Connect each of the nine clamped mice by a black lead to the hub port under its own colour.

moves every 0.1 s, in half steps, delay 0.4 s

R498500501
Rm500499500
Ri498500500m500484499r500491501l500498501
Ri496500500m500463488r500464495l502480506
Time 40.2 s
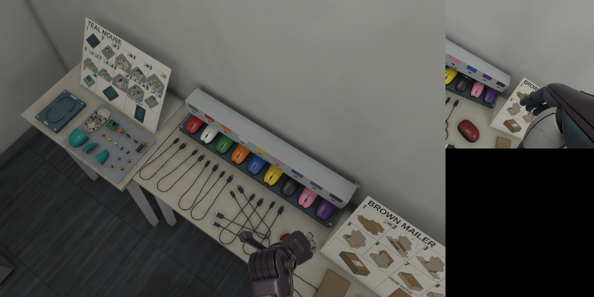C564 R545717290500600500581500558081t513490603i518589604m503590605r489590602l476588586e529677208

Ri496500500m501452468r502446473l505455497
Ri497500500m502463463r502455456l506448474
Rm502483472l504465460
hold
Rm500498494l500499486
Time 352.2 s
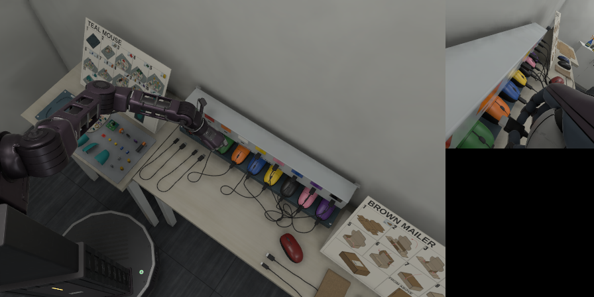C564 R503789397512598517582500442005t516526591i515550592m505537554r492534550l485530549e412731404

hold
hold
hold
hold
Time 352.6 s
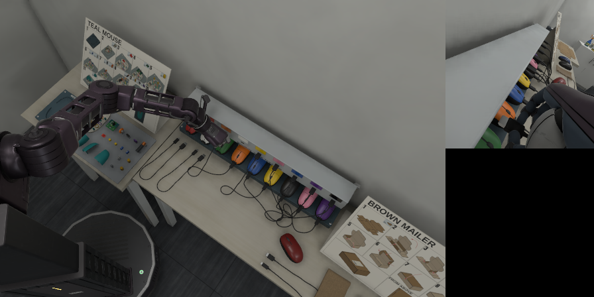C564 R505789399512598517582500442005t516526591i515550592m505537554r492534550l485530549e414731404

hold
hold
R498498501494506494500
R499498503489512487500
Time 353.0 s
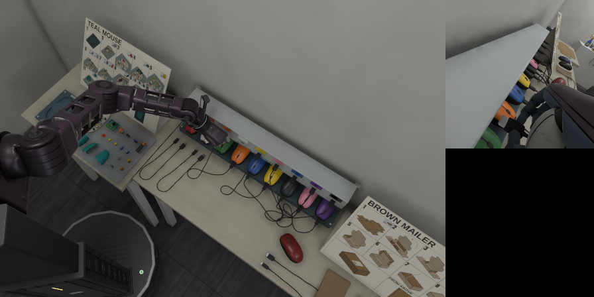C564 R505789399512598517582500442005t516526591i515550592m505537554r492534550l485530549e414731404

R500498506
R501498504495506493500
R503498503
R503498503
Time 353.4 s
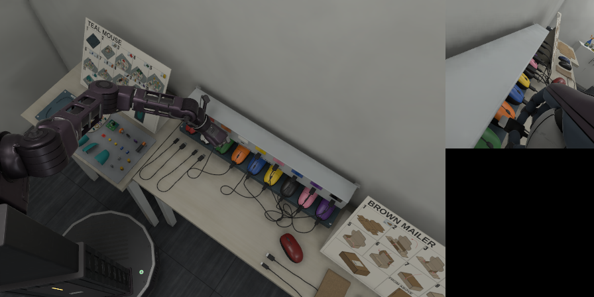C564 R505789399513598516581499441005t516526591i515550592m505537554r492534550l485530549e414731404

R502498506
R502500506500502500500
R502500506502506499500
R505498507502510499500
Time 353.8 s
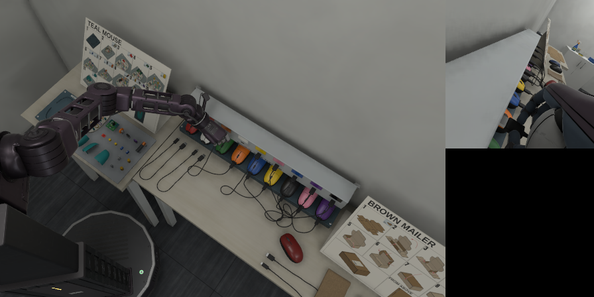C564 R506789400519598511578492438005t516526591i515550592m505537554r492534550l485530549e413732403

R505498509500510500500
R505498509500510500500
hold
hold
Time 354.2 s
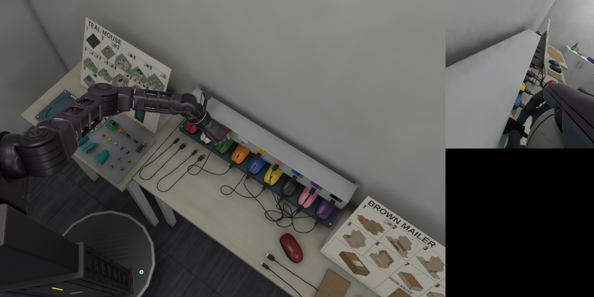C564 R506789401519598511577492437005t516526591i515550592m505537554r492534550l485530549e414733403

hold
hold
hold
R502500506503500497500
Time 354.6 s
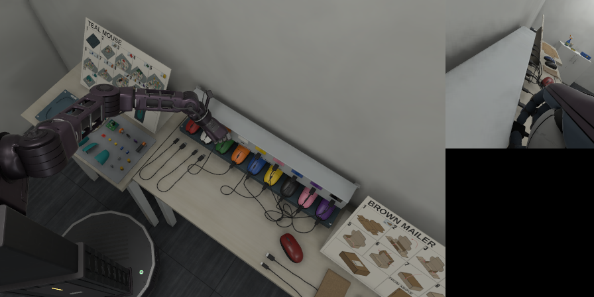C564 R507789402520598510573492432004t514526591i515550592m505537554r492534550l485530549e416733402

R502500506507500495500
R501500504511500494500
R499500503514500491500e489496506
R499498503517498488500
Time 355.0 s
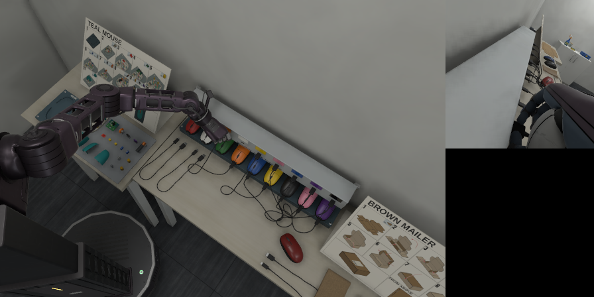C564 R507789402520598510573492432004t514526591i515550592m505537554r492534550l485530549e416733402

R499498503517500488500
R499498503515500488500
R499498503510500492500
R499498503507500495500
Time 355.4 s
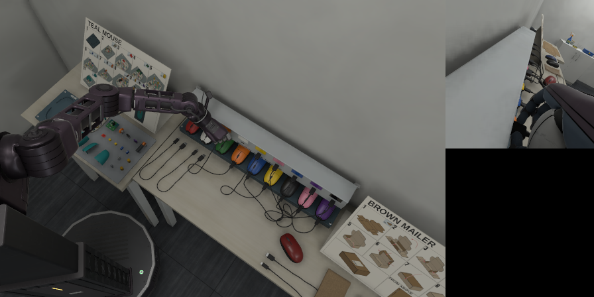C564 R507789402523596515572493431004t513526591i515550592m505537554r492534550l485530549e414733402

R501498502505500496500
hold
hold
hold
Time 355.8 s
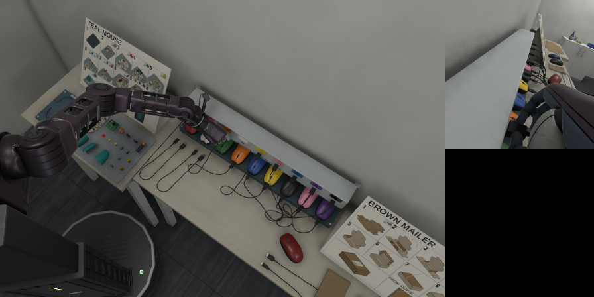C564 R508789403530592524572495431004t513526591i515550592m505537554r492534550l485530549e412733403

R502498506
R503498508
R503498509
R504498511
R507498513
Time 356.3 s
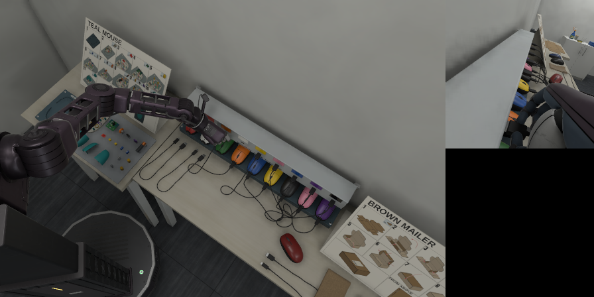C564 R508789403531591526572495431004t513526591i515550592m505537554r492534550l485530549e411733403

hold
R503498509
hold
hold
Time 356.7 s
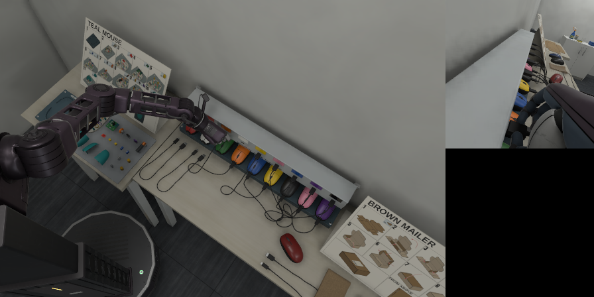C564 R508789403531591526572495431004t513527591i515550592m505537554r492534550l485530549e412733403

hold
R499498503500500500500t505519488i504481487l500500501
R497498499t502507497i501493497l499500500
Rt500499500i500501500l501500500
R495498498t500497500i500503500l501500500
R491496493t500494500i500506500l501500500
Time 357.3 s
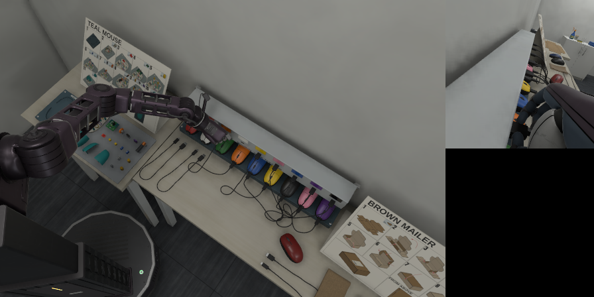C564 R508789404531591526572495431004t512527591i515550592m505537554r492534550l485530549e412733403

R488492485t501491500i499509499m500500504r500500502l499501500
R485482480t502495500i499507499m500500505
R484474478t502499500i499503499m500500505r499501504
R475472466499502503500m500500505r499500503l500501500
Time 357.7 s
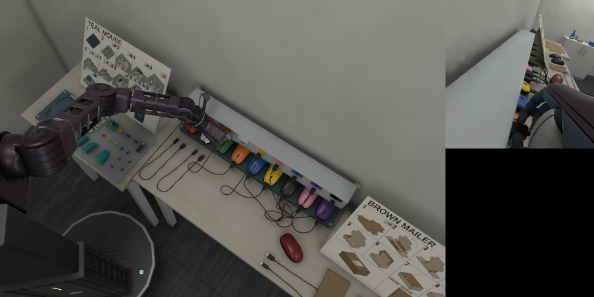C564 R508789404531591526572495431006t512525591i515552593m505537554r492534550l484530549e412733403

R468478450496506506500r499500503
R453496427494510513500r500500502l500501500
R442514414491514516500
R437526405490514519500r500500501
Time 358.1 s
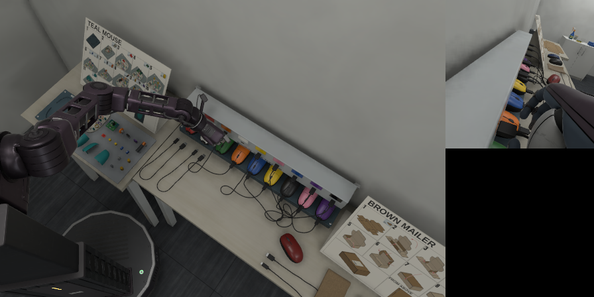C564 R506786401531591526572495431017t514519591i514560592m505536559r492534552l483531549e409732404

R437528405490514519500l500501501
R440528409491514518500
R446524417491514516500
R459518438491510512500
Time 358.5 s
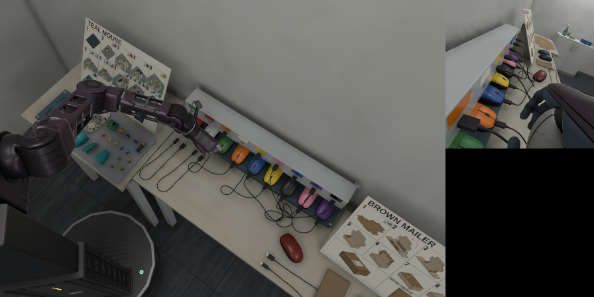C564 R498785389526594521568497427015t514520591i514559592m505536562r492534555l483532549e404732404

R470512457494508508500
R484506478
hold
hold
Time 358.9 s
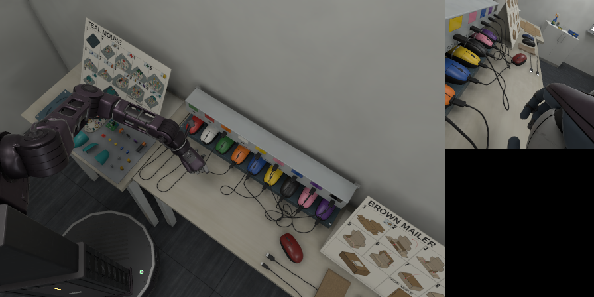C564 R487791372517598514562500421015t514520591i514559592m505536562r491534555l482532550e400735403

hold
B501501500
B507507500
B517518500
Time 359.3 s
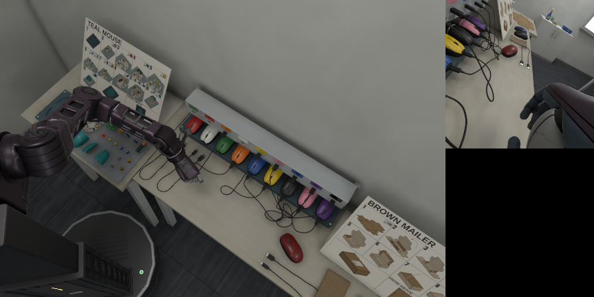C564 R483792366514598511559500419015t514520591i514559592m505536562r491534555l482532550e399736402

R494498502 B528529500
B535535501
B535535501
B528528500
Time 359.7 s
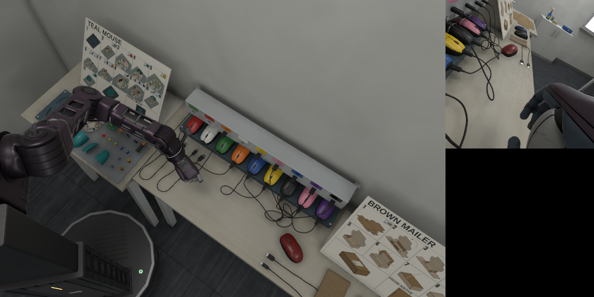C564 R482793367514598511559501419015t514520591i514559592m505536562r491534555l482532550e399736402

B516516500
hold
hold
hold
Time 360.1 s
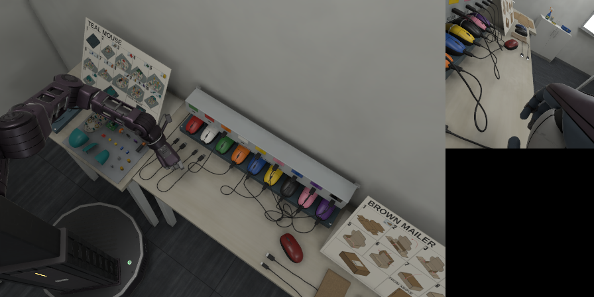C564 R465792379515598511559500419015t514520591i514559592m505536562r491534555l482532550e383736413

hold
hold
hold
hold
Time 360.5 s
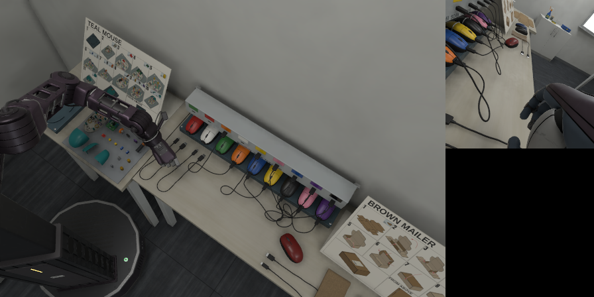C564 R463793380514598511559500419015t514520591i514559592m505536562r491534555l482532550e379736416

hold
R508514510t501505500i501495500
R514530523
R526550538i500495500
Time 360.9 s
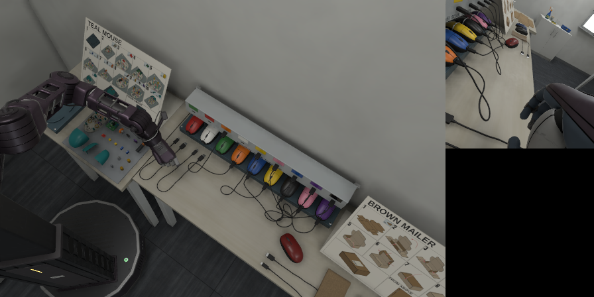C564 R463792381514598511559500419015t514520591i514559592m505536562r491534555l482532550e379736416

R534564548i500496500
R538570553t500501500
R537570551500500500500t499501500
R528562539t499500499i500498499
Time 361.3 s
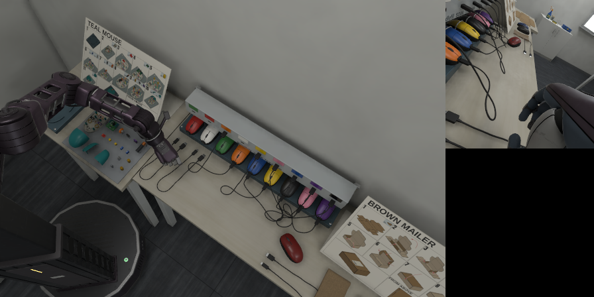C564 R465796383514598511559500419009t515524591i515555592m505536562r491534555l482532550e380737416

R523554528t500507496i501492496m500500499r500500499l500501499
R514542514t500502499i500497499m500501500r500499500l500501500
R507532508t501507497i501494497m500500498r500500498l500501499
R503520503t500498502i499505502m500500501r500500501l500500501
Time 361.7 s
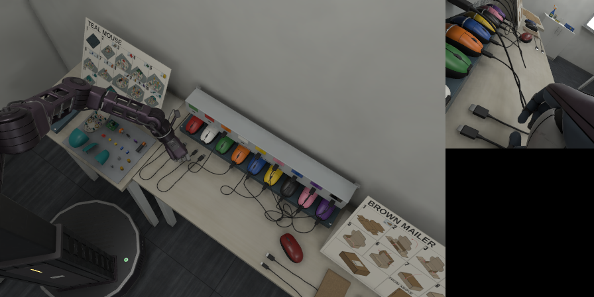C564 R472809393514599510559500419006t515525591i515552592m505536562r491534555l482532550e388740413

hold
hold
hold
R501510504500502500500
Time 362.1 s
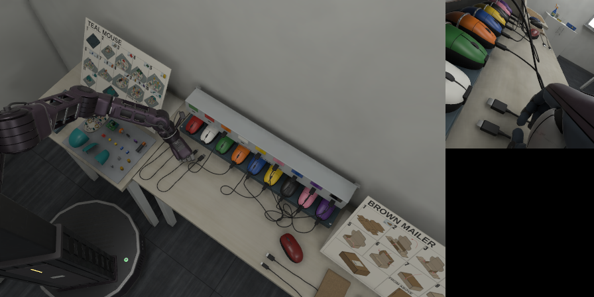C564 R475817396514599510559500419000t515530588i516547589m505537561r491534554l482533549e393744408

R506520506
R507528508500502500500
R506524504
R501516502500496500500
